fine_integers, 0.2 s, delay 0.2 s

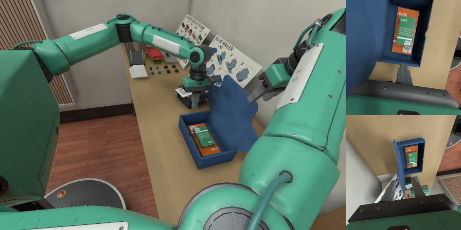R 735 -86 308, -1 40 -92, -100 -2 1, 44. L 656 126 120, -1 -22 -98, -100 1 1, 0. Base. Camera 365 -372 573, 27 68 -68, 95 -29 8
73456,-8569,30771,-20129,19846,4262,4371,65576,12574,11964,20971,-21089,2243,0,0,0,0

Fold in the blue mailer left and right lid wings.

74017,-7835,30806,-19890,19875,4331,4370,65484,12510,12035,20984,-21102,2232,0,9,17,-3
